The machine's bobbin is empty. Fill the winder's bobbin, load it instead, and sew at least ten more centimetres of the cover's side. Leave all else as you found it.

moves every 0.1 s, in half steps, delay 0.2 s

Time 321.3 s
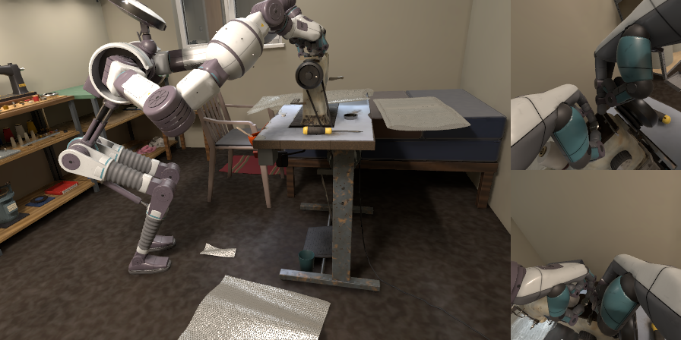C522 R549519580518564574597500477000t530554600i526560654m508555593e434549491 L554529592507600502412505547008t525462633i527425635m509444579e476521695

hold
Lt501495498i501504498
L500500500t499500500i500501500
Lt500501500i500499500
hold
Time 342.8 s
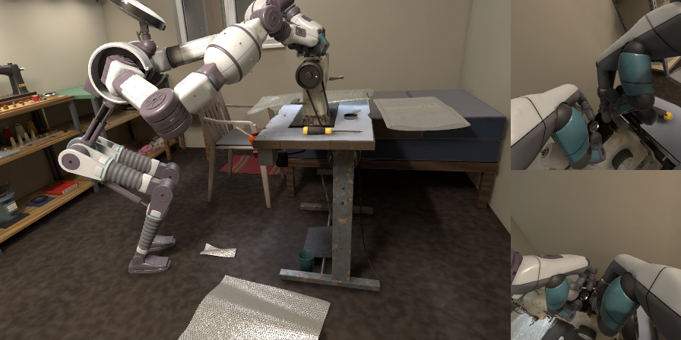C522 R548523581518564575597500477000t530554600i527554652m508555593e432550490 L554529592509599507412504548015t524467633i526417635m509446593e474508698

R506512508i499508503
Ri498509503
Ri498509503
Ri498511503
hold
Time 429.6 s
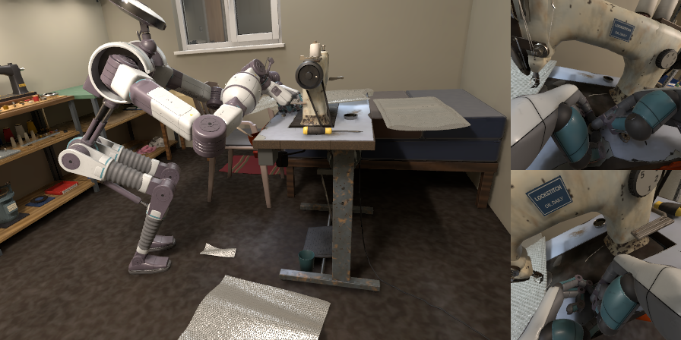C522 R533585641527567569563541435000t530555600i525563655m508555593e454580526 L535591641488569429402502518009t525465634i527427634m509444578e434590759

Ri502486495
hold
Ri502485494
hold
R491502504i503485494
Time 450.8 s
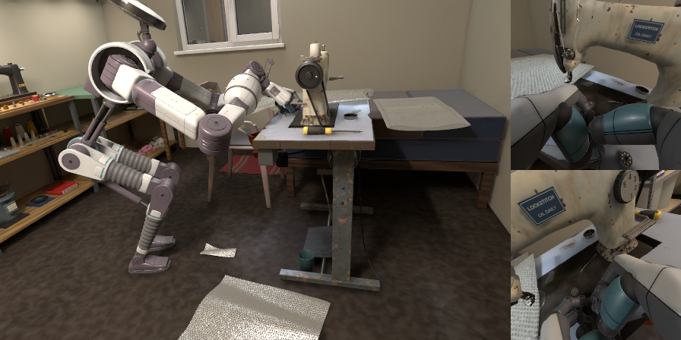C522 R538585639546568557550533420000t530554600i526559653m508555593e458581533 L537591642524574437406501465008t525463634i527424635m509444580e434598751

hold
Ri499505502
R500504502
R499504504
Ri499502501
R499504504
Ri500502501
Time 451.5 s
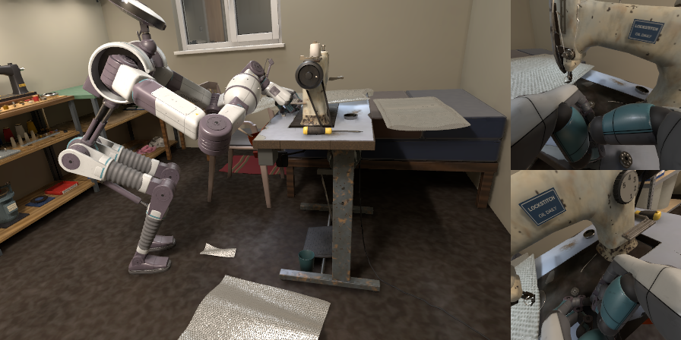C522 R537585640546568557550533420000t530555600i526561654m508555593e458581533 L537591642524574437406501465008t525463634i527424635m509444580e434598751

hold
hold
R499504504i499501500
R497504503
hold
Ri500497499
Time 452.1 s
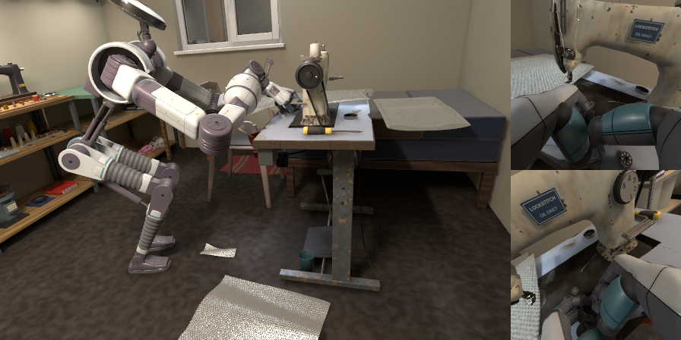C522 R537585640546568557550533420000t530555600i525563654m508555593e458581533 L537591642524574437406501465008t525463634i527424635m509444580e434598751

Lt500495499i500505498m500500499
Ri500496499
Ri501495499 Lt500494498i501505498
R499504504i500498499 Lt500492497i501507497
R499500506e502494499 Lt501491496i502508496
R497498505i500499500 Lt501490497i501509496
Ri499501501 Li502510496
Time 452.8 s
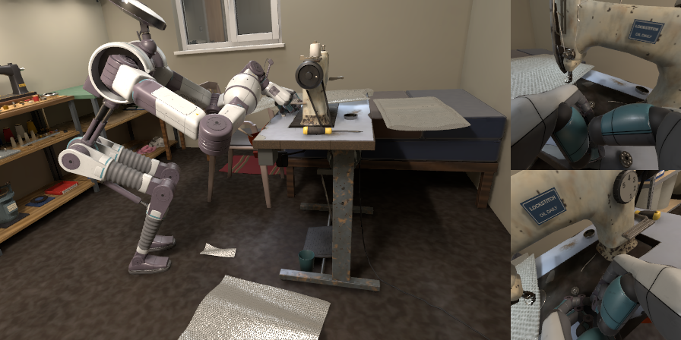C522 R537585640546568557550533420000t530555600i526561654m508555593e459581533 L537591642524574437406501465008t524463633i527424635m509444579e434598751

Lt502490497
Ri501495498
Ri501494498
hold
R500498502 Lt501491497i501508496
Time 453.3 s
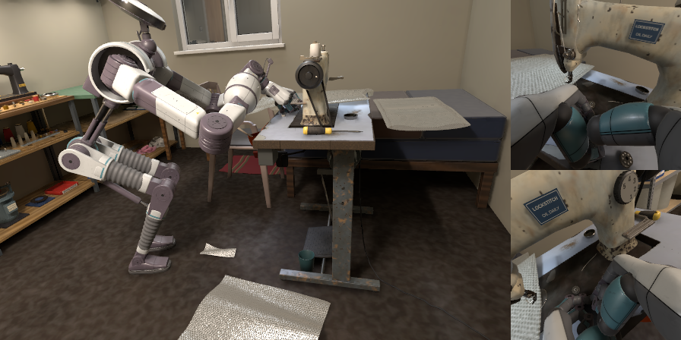C522 R537585641546568557550533420000t530554600i526560654m508555593e459580533 L537591642524574437406501465007t525462633i527425635m509444579e434598751

R500496502
Lt501493498i501507497m500500499
Lt501496499i501504498
Ri500501500 Li501503499
hold
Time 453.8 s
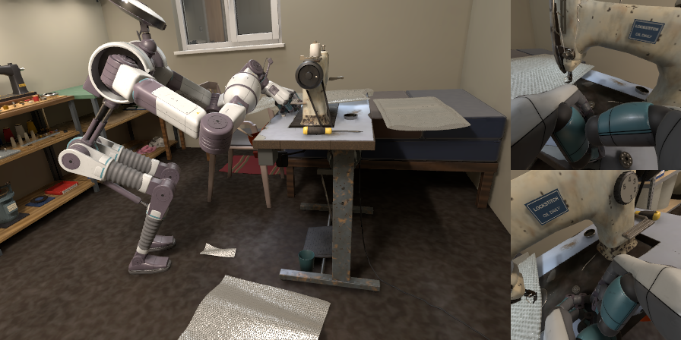C522 R537584641546568557550533420000t530554600i526559653m508555593e459580534 L537591642524574437406501465008t525463633i527425635m509444579e434598751

Li500504498m500500501
Ri500501500
hold
hold
L502502500m500500499
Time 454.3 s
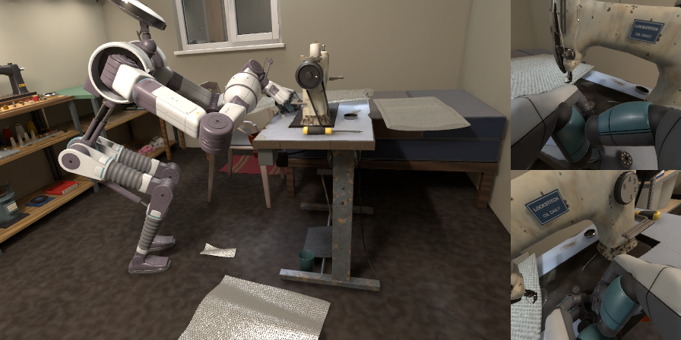C522 R537584641546568557550533420000t530554600i526559653m508555593e459580534 L537591642524574437406501465008t525463634i526424635m509444579e434598751

hold
hold
Li501505498
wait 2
R500502502
R498506501
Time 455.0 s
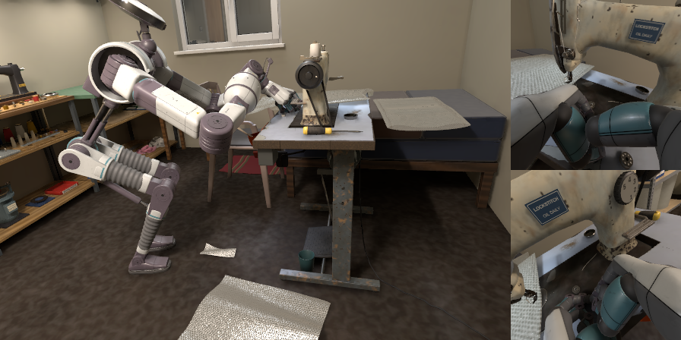C522 R537584641546568557550533420000t530554600i526559653m508555593e459580534 L537591642524574437406501465008t525463634i527424635m509444578e434598751

R498508501
R500508500
Ri499502501
hold
hold
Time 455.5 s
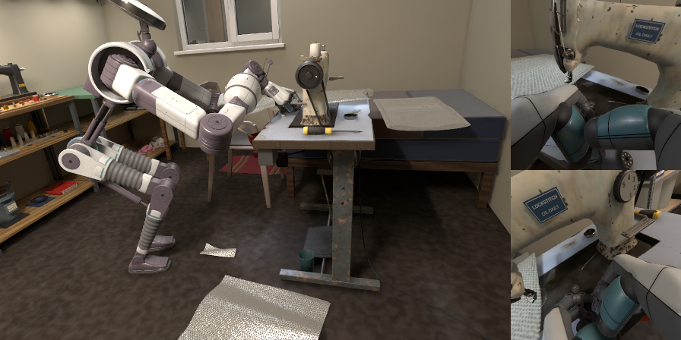C522 R536585641546568557550533420000t530554600i526559653m508555593e459581534 L537591642524574437406501465008t525463633i527424635m509444578e434598751

R500506502
R497506503
hold
Lt500494498i501506498
Lt500493497i501507497
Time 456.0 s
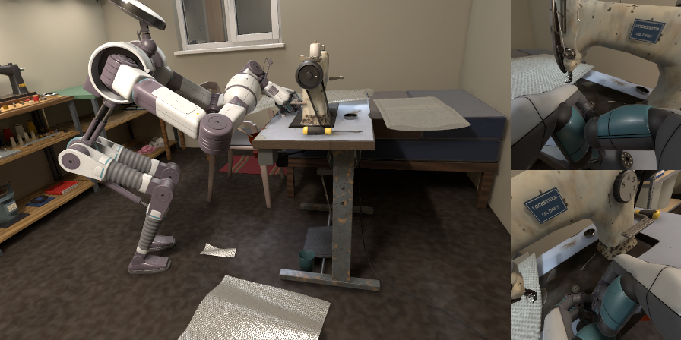C522 R536585641546568557550533420000t530554600i526559654m508555593e459581534 L537591642524574437406501465008t525463633i527424635m509444578e434598751

Lt500492497
L500502498t501491497i502508496
Lt501490496i502510495
hold
R499506504
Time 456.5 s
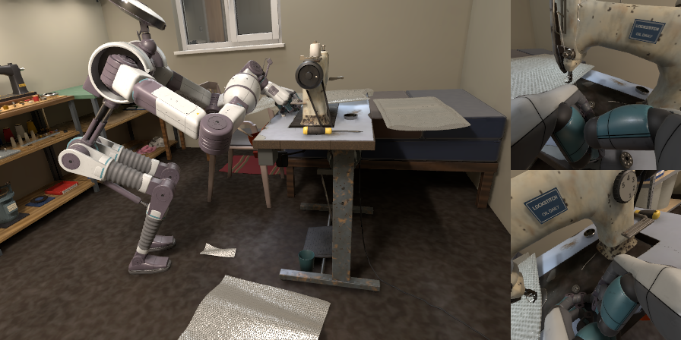C522 R536585641546568557550533420000t530554600i526559654m508555593e459581534 L537591642524574437406501465007t525462633i527424635m509444578e434598751

Lt501490497
hold
hold
R497508503
hold
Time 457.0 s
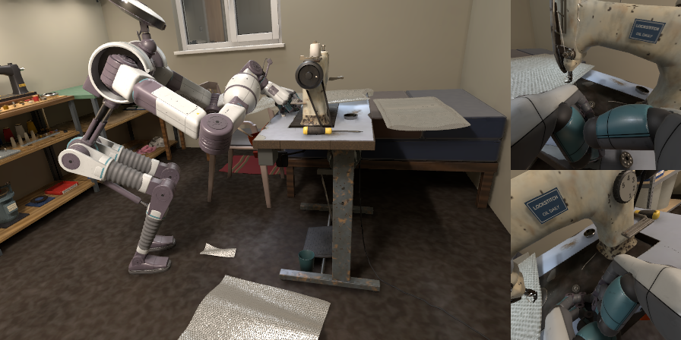C522 R536585641546568557550533420000t530554600i526560654m508555593e459581534 L537591642524574437406501465007t525462633i527424634m509444578e434598751

hold
hold
R499506504
hold
R499506506
hold
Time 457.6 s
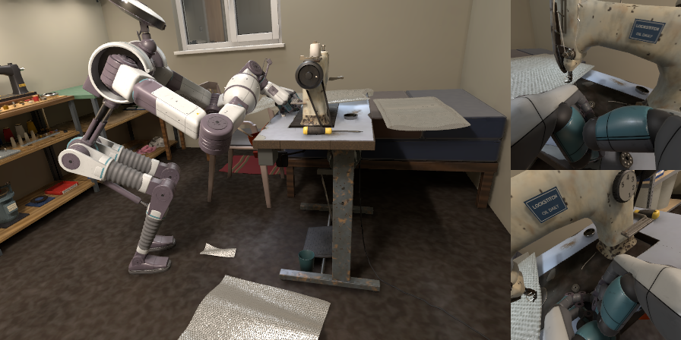C522 R536585641546568557550533420000t530554600i526560654m508555593e459581534 L537591642524574437406501465007t525462633i527424634m509444578e434598751

R499506504
Rt500501500
hold
hold
R499506506
Rt500501499
hold
hold
R499504504i500500499
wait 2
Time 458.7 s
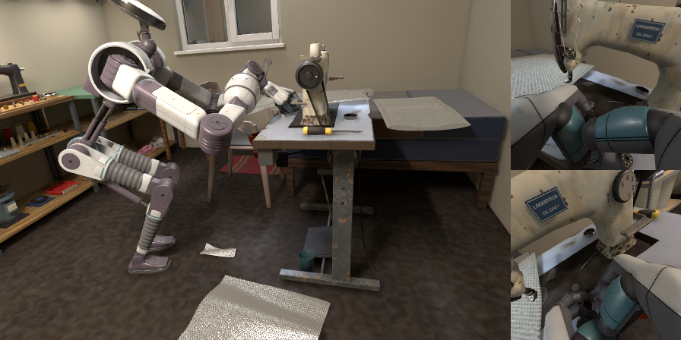C522 R535585642546568557550533420000t530555600i526561654m508555593e459581534 L537591642524574437406501465007t525462633i527424634m509444578e433598751

R501502504
Ri500501500
Rt500502500
L500502498502498500500
hold
hold
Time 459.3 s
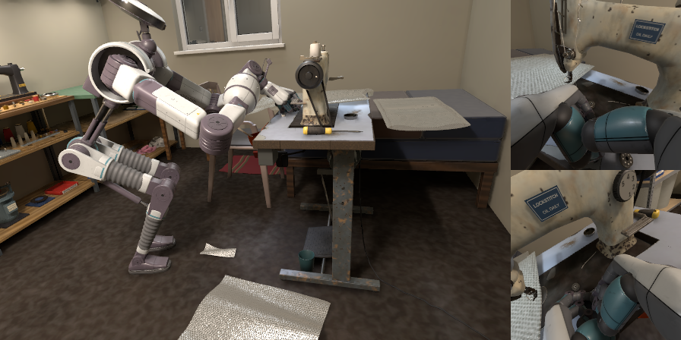C522 R535585642546568557550533420000t530555600i526560654m508555593e459581535 L537591642524574437406501465007t525462633i527424635m509444578e433598751

R499502504
Ri499502500
hold
R499502504
Ri499502500
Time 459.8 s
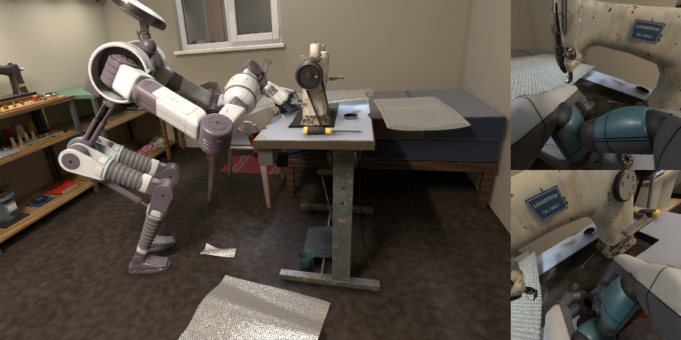C522 R535585642546568557550533420000t530555599i526561654m508555593e459581535 L537591642524574437406501465007t525462633i527424635m509444578e433598751

Ri499503500
Rt500501500
hold
R499502506i499503500
Ri499503500
Ri499504500
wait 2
R501502502
R502502500
Ri499504501
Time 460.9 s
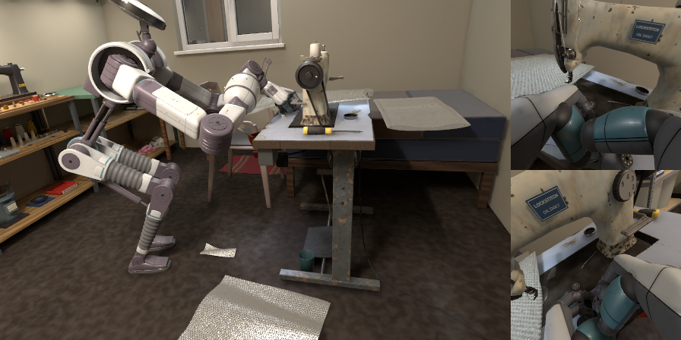C522 R535585642546568557550534420000t530555599i526561654m508555593e459581535 L537591642524574437406501465007t525462633i527424635m509444578e433598751

R502502500
hold
Ri499504500
Rt500500501
Lt501491497i501509496
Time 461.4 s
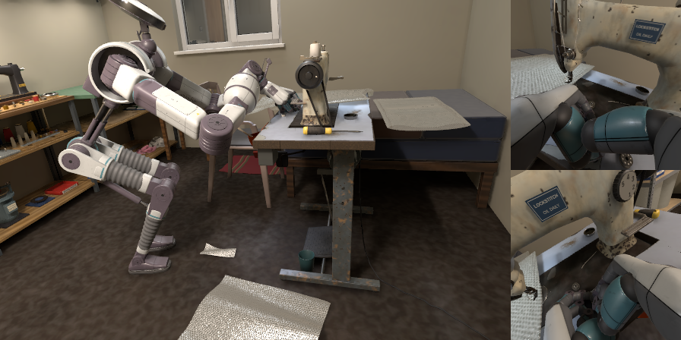C522 R535585642545568557550533420000t530555599i526561654m508555593e459581535 L537591642524574437406501465007t525462633i527424635m509444578e434598751

R502502500
Ri499505501
R502502500
hold
hold
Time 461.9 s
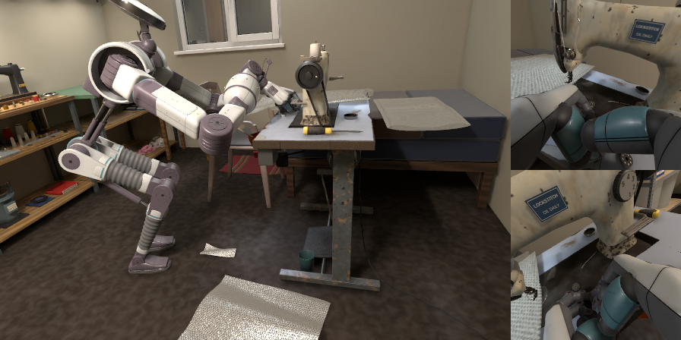C522 R535585642545568557550533420000t530555600i526561654m508555593e459581534 L537591642524574437406501465007t525462633i527424635m509444578e434598751

hold
R504502499i499506501
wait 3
Ri499507501
hold
hold
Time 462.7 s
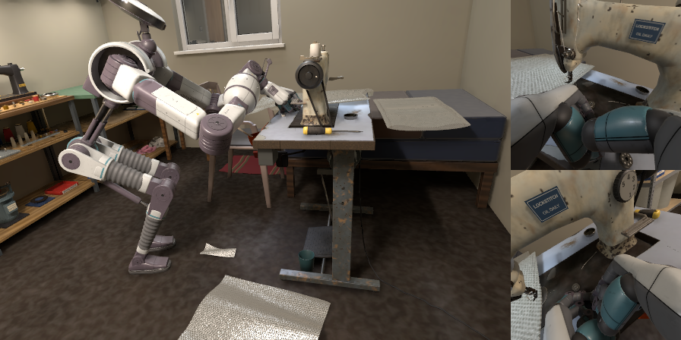C522 R535585642546568557550533420000t530555600i526561654m508555593e459581534 L537591642524574437406501465007t525462633i526424635m509444578e434598751

R504504499
hold
hold
Ri499508501
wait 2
R504502499t500501500i498508502
hold
R505504497
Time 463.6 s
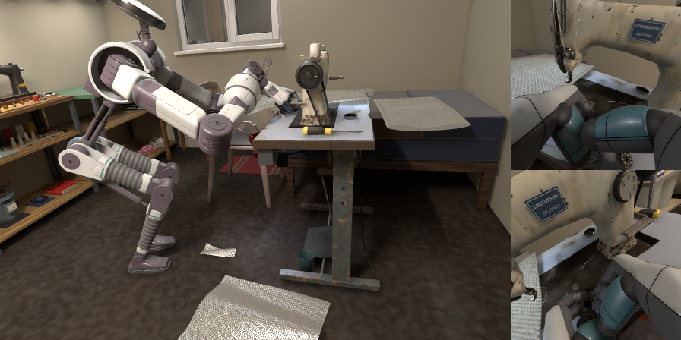C522 R536585641546568557550533420000t530555600i526561654m508555593e459581534 L537591642524574437406501465007t525462633i526424635m509444578e434598751

Ri499507501
hold
hold
Ri498508502
hold
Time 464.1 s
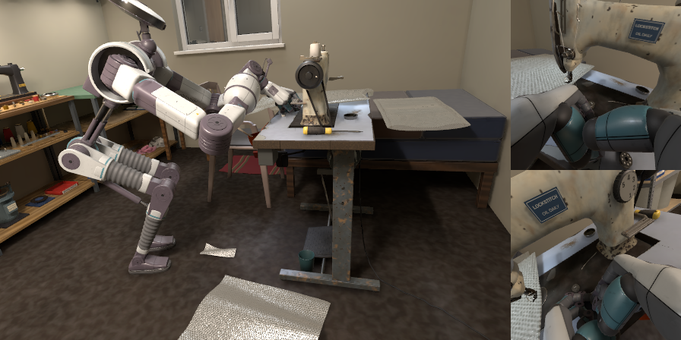C522 R536585641546568557550533420000t530555600i526561654m508555593e459581534 L537591642524574437406501465007t525462633i526424635m509444578e434598751

R504504499
hold
Ri499508501
hold
hold
hold
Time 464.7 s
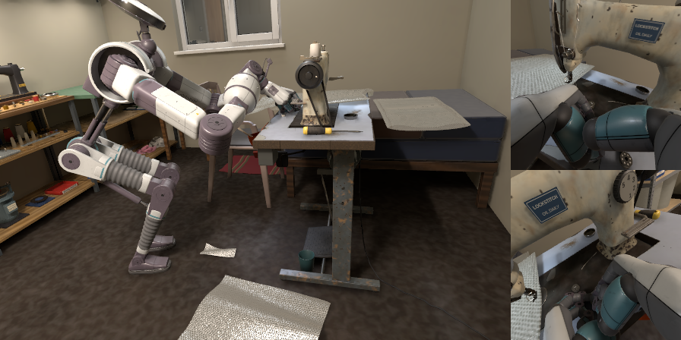C522 R536585641546568557550533420000t530555600i526561654m508555593e459581534 L537591641524574438406501465007t525462633i526424635m509444578e434598751

R505504497
Rt501501500
Ri498509502
Rt500501500
Rt499500500
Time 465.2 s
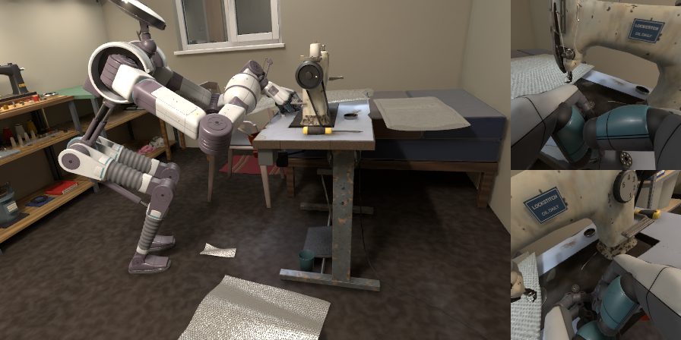C522 R536585641546568557550533420000t530555600i526561654m508555593e458581534 L537591641524574438406501465007t525462633i526424635m509444578e434598751

hold
R502504500i498510502
R497504503t500501500
R497504503
R498504501500500500500t501501500i498510502
hold
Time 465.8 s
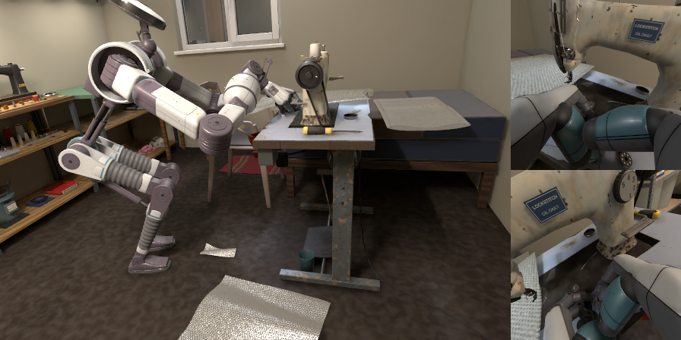C522 R536585641546568557550533420000t529555600i525562654m508555593e459581534 L537591642524574438406501465007t525462633i526424635m509444578e434598751

R500504500
hold
hold
hold
R500504498i499508501e503494497
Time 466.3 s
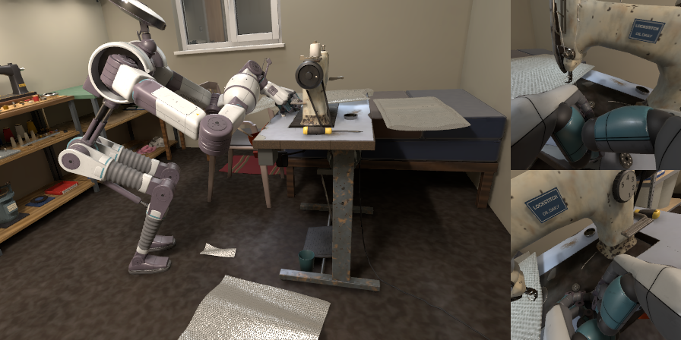C522 R535585642546568557551533420000t530555600i525562654m508555593e458582534 L537591642524574437406501465007t525462633i526424635m509444578e434598751

hold
hold
hold
R499504498
hold
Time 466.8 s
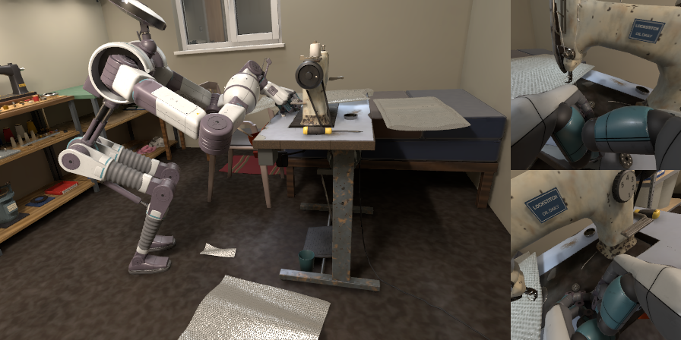C522 R535585642546568557551533420000t530555600i526562654m508555593e459581534 L537591642524574437406501465007t525462633i526424635m509444578e434598751

Rt499500500i498507501
hold
hold
R499506498
R497506495
hold
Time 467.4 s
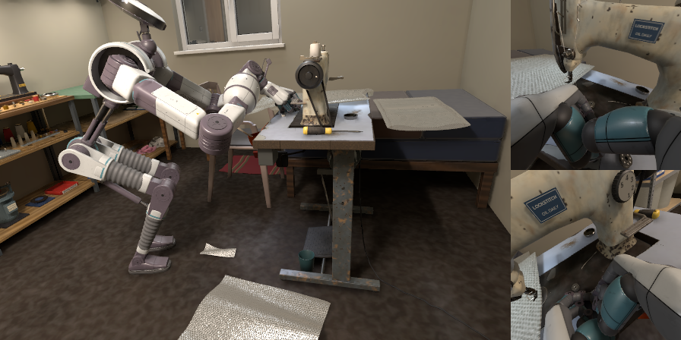C522 R535585641546568557550533420000t529555600i525562654m508555593e459581533 L537591642524574438406501465007t525462633i526424635m509444578e434598751

L502502500500500500500
hold
Rt501500500
hold
hold
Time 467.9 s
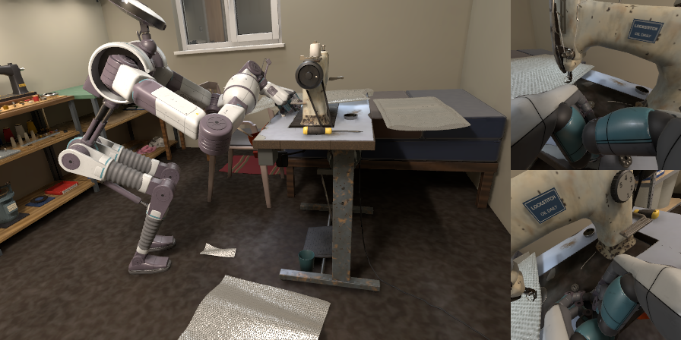C522 R535585641546568557551533420000t529555600i525562654m508555593e458581533 L537591641524574437406501465007t525462633i526424635m509444578e434598751

hold
R497504497
hold
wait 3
R497506495i499507501
Rt499500500
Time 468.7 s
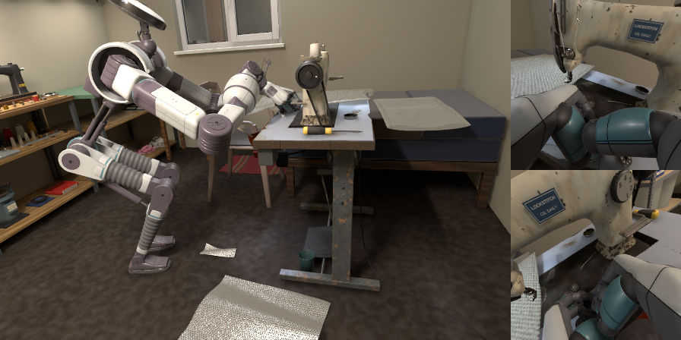C522 R535585641546568557551533420000t530555600i525562654m508555593e458581533 L537591641524574437406501465007t525462633i527425635m509444578e434598751

hold
Lt501492498
R499504498
Rt500501500i498508501
hold
R497504497
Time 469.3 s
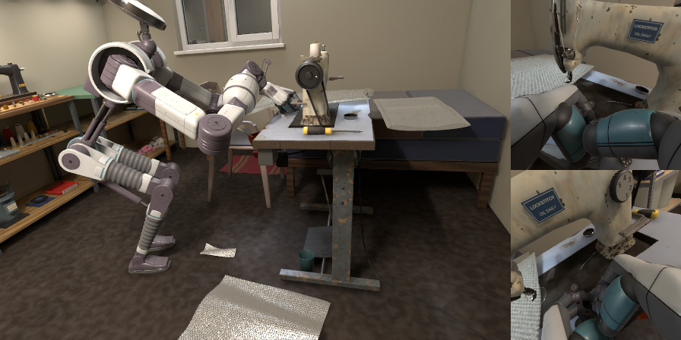C522 R535585641546568557551533420000t529554600i526561654m508555593e458581533 L537591641524574438406501465008t525463634i527425635m509444578e434598751

hold
R497506495
Lt500491497
L503502503
Li501507497
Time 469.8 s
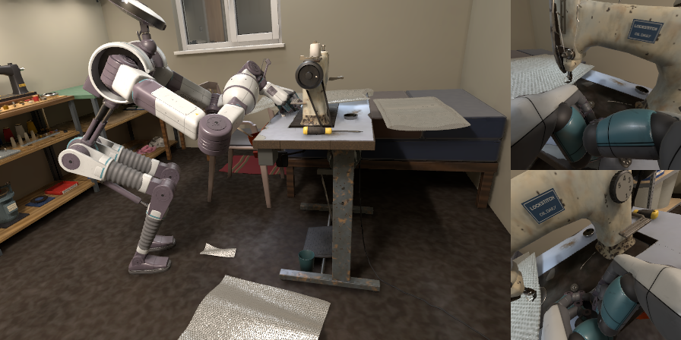C522 R535585641546568557551533420000t529555600i526561654m508555593e458581533 L537591641524574438406501465008t525463634i527425634m509444578e434598751

hold
R500504500
R501504502
R505504503i498508501
R505506503i498508501
R505506503t501500500 L502502500
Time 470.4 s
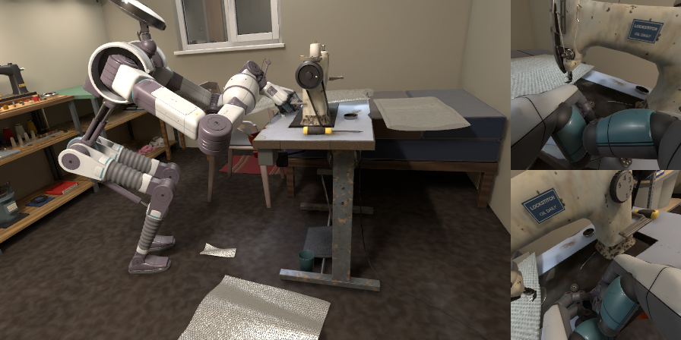C522 R535585641546568557550533420000t529555600i525562654m508555593e458581533 L537591641524574438406501465008t525463634i527425635m509444578e434598751

hold
Lt500493498i501506497
Ri498509502 Lt500492497i501507496
Rt500501500
Lt500491496
R504508501 Lt500494498i501506498
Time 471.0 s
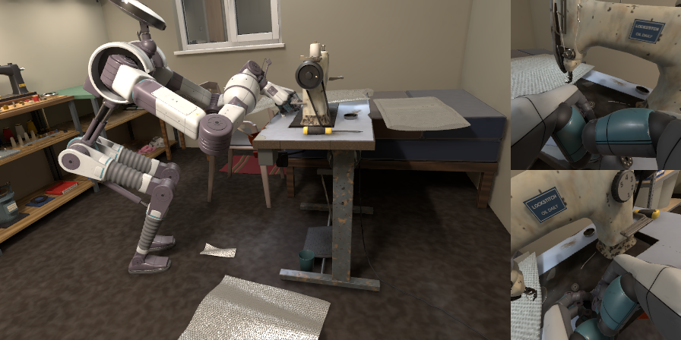C522 R535585641546568557551533420000t530554600i525562654m508555593e459581534 L537591642524574437406501465008t525463634i527424635m509444578e434598751

R504510501 Lt500496499i501504498
hold
Li501505498
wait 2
R504512501
hold
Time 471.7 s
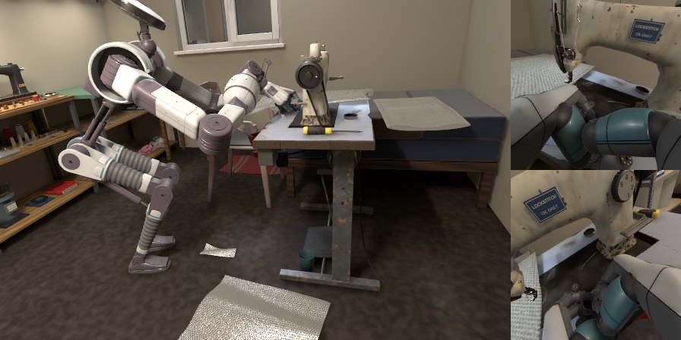C522 R535585641546568557551533420000t530555600i525562654m508555593e458581534 L537591642524574437406501465008t525463634i527424635m509444578e434598751

hold
R502514500
R502516500
hold
hold
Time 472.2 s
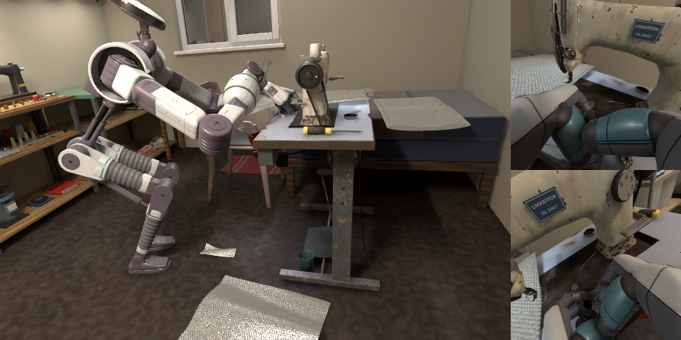C522 R535585641546568557551533420000t530555600i526561654m508555593e458582534 L537591642524574437406501465008t525463634i527424635m509444578e434598751

R501518502
R501520502
hold
Ri497511502 Lt500495498i501506497
Rt500501499 Lt500494498i501507497
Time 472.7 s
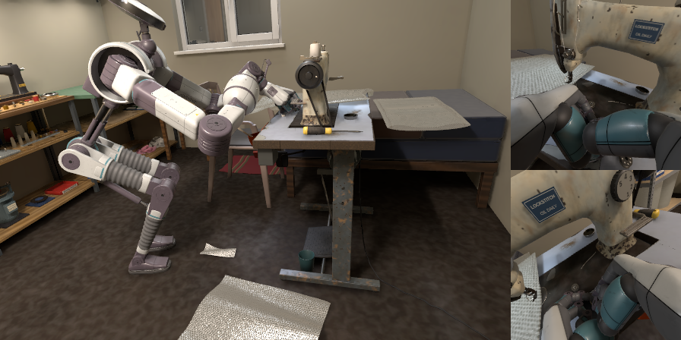C522 R535585641547567557551533420000t530554600i526560654m508555593e458582533 L537591642524574437406501465008t525463634i527424635m509444578e434598751

Ri497512502 Lt500495498i501506497
Rt500502499 Lt500496499i501505498
R501520502i497513502
R501522502 Lt500494498i501507497
R501524502 Lt500493498
Ri497513503 Lt500492497i501509496
Ri497514503
Lt501491496i502510495
